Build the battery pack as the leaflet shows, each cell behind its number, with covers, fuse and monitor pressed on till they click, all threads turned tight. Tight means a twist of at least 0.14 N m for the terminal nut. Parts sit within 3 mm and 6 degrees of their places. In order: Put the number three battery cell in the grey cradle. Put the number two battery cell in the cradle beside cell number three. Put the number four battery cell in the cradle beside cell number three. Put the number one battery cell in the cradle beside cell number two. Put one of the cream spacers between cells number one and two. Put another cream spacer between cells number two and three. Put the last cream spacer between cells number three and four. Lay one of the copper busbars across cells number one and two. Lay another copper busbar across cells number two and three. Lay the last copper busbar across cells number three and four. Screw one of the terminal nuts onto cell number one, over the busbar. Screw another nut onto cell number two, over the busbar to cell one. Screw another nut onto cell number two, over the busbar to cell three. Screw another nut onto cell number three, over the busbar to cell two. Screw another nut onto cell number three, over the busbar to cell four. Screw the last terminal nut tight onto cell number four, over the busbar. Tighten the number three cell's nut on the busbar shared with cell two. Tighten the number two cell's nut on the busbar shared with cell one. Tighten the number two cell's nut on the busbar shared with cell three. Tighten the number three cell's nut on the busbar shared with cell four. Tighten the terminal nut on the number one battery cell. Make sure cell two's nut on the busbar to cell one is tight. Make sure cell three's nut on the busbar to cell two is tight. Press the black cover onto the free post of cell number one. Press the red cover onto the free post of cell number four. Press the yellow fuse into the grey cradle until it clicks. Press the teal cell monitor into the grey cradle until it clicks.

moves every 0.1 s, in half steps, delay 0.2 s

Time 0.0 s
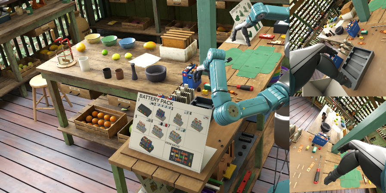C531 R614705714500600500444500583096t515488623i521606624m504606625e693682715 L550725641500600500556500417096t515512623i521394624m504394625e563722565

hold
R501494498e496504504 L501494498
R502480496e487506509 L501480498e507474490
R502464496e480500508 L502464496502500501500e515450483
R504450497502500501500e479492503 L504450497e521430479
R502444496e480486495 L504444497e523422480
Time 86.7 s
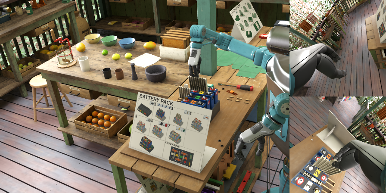C531 R543718658510598515446518418005t514536624i521555626m505557625e591703716 L567711484500600500599500512043t515482625i521424626m505424626e657689470

R500514500496512503500
R500526500
R500526500t503519493i500486494m499493496
R500518500
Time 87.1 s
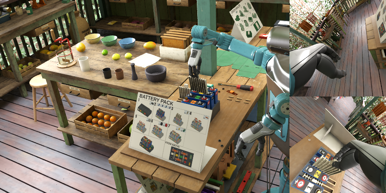C531 R543720658510599513440516422005t514536624i520555626m505557625e592703718 L567711484500600500599500512043t515482625i521424626m505424626e657689470

R497510496
R496506494499502502500
R500504500496502503500
R507502508493500505500
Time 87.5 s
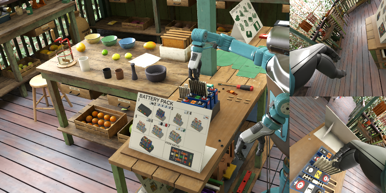C531 R542724658510599513440516422005t514536624i522555625m503557625e593705719 L567711484500600500599500512043t515482625i521424626m505424626e657689470

R509502513490500506500
R509502513489500508500
R510508516487500509500
R513512520484500510500
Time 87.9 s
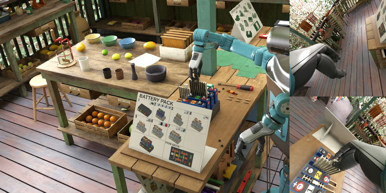C531 R543724659506600508438510422005t514536624i522555625m503557625e596707721 L567711484500600500599500512043t515482625i521424626m505424626e657689470

R512514517487500509500
R510512512491500505500t504519493i498488495m501494498
R504508506495500502500
hold
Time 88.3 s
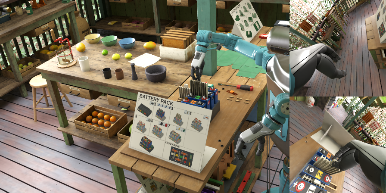C531 R545727662499600498438498421005t514536624i522555625m503557625e605709727 L567711484500600500599500512043t515482625i521424626m505424626e657689470

hold
hold
R494524504496500494500
R488548507492500485500
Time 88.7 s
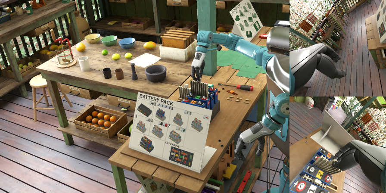C531 R546728662499600497438497421005t514536624i522555625m504557626e607710729 L567711484500600500599500512043t515482625i521424626m505424626e657689470

R483560512487500480500
R484558510488500483500
R492550507494500490500i499487494m500493497
R496538503
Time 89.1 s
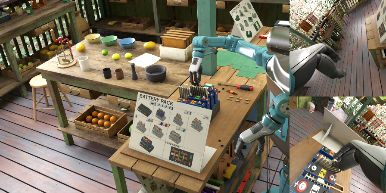C531 R543737664509599490438498422005t514536624i522555625m504557626e607712729 L567711484500600500599500512043t515482625i521424626m505424626e657689470

R496522504
R492510507500500500500
R489504508
R490502506
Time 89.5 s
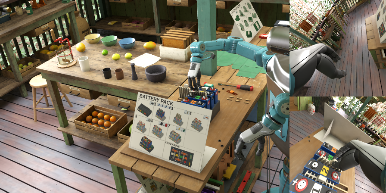C531 R542744665512599488438498421005t515536625i522555625m503557625e607715729 L567711484500600500599500512043t515482625i521424626m505424626e657689470

R503506499505500507500
R516510490509500513500
R521516486510500516500
R520520487509500513500
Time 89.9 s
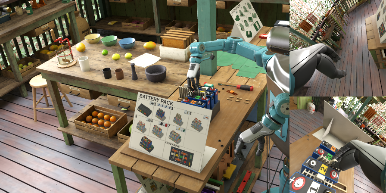C531 R542745665509599491438498421005t515536625i523555625m503557626e607715729 L567711484500600500599500512043t515482625i521424626m505424626e657689470

R516522490506500510500
R513520491505500507500
R507512495
R504504497
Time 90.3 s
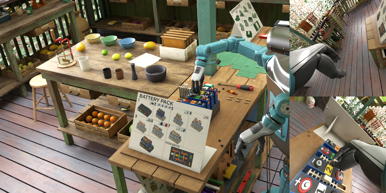C531 R545749663500600496439497421005t515536625i523555625m503557626e611715731 L567711484500600500599500512043t515482625i521424626m505424626e657689470

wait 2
Rt502515495i498490496m501495497
Rt501505499i499497499m500498499
Rt500499500i500501500m500501500
Rt500499500i501501500m500501500
Rt500498500i501502500m500502500
Rt500498500i500502500m500502500
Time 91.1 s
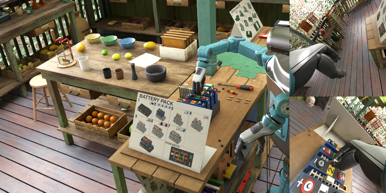C531 R546750662499600497439497421008t514534625i522556625m503558626e612715731 L567711484500600500599500512043t515482625i521424626m505424626e657689470

Rt501495500i500506500m500506500
Ri499506500
Ri499505500
hold
Ri499501500m501500500
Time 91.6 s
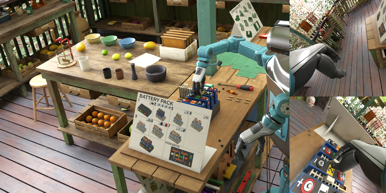C531 R546750662499600497439497421018t515530625i523562625m503563625e612715731 L567711484500600500599500512043t515482625i521424626m505424626e657689470

hold
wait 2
R500496500t500501500
R500480500
R499462506
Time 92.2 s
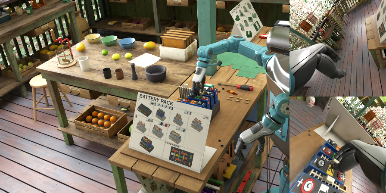C531 R546750662499600497439497421021t515529625i521564625m504564626e612715731 L567711484500600500599500512043t515482625i521424626m505424626e657689470

R489454530500498500500
R481458560500496500500
R471478590502496501500
R464498609503494499500
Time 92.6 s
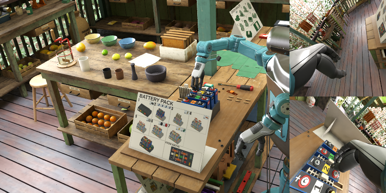C531 R544743666499600497439497421020t515530625i521564625m504564626e612714731 L567711484500600500599500512043t515482625i521424626m505424626e657689470

R461510619503492499500e507496504
R462514617503492499500e498496499
R465520610503494499500
R471528595503496499500
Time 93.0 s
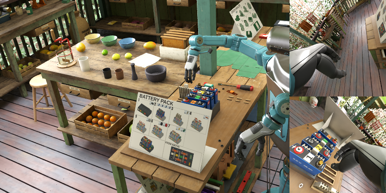C531 R537742689500600498443498418020t515530625i521564625m504564626e614713732 L567711484500600500599500512043t515482625i521424626m505424626e657689470

R479536565
R488536534503498499500
R496526513
hold
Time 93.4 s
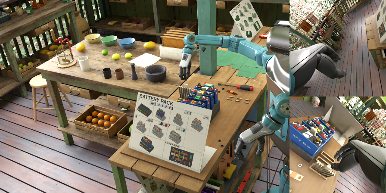C531 R532748706500600498445499416020t515530625i521564625m504564626e611714731 L567711484500600500599500512043t515482625i521424626m505424626e657689470

R500502500502500501500
hold
hold
R499514497t500496500i500504500m500504500
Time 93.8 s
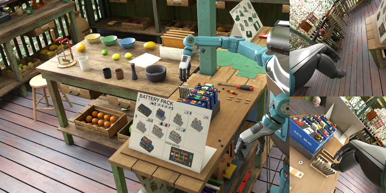C531 R531750707500600499446500416020t515530625i521564625m504564626e611715731 L567711484500600500599500512043t515482625i521424626m505424626e657689470

R499528497499500502500
R498536499
R500534500
R500532500
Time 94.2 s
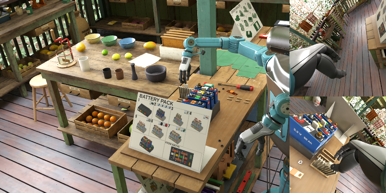C531 R531754707500600499446499416026t515526625i521567625m504568626e611715731 L567711484500600500599500512043t515482625i521424626m505424626e657689470

R500528500
R500516500
hold
hold
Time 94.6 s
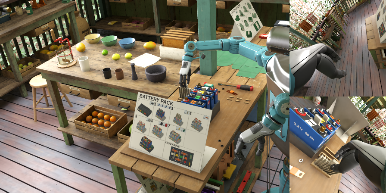C531 R531760707500600499446499416027t515526625i521568625m504568626e612717731 L567711484500600500599500512043t515482625i521424626m505424626e657689470

R500500500t500506500i500497500m500497500
Rt500508500i500495500m500494500
Ri500495500
Rt500506500i500495500m500494500
Rt500506500i500495500m500494500
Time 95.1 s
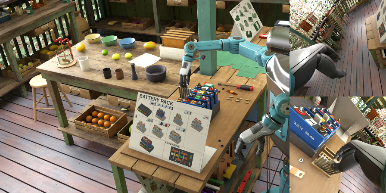C531 R531760707500600499446499416018t515531625i521564625m504564626e612717731 L567711484500600500599500512043t515482625i521424626m505424626e657689470

Rt500506500i500495500m500494500
Rt500506500i500494500m500494500
Rt500501499i500494500m500499499
Rt501511496i500496498m500497498
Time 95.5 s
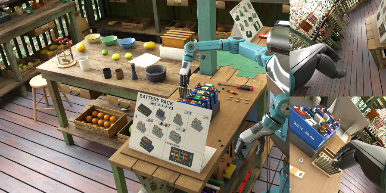C531 R531760707500600499446499416008t515536625i521559626m504558626e612717731 L567711484500600500599500512043t515482625i521424626m505424626e657689470

Rt502519493i499492496m500495497
Rt502525491i499489495m500493497
Ri499488495
Rt502522492i499487495m500492497
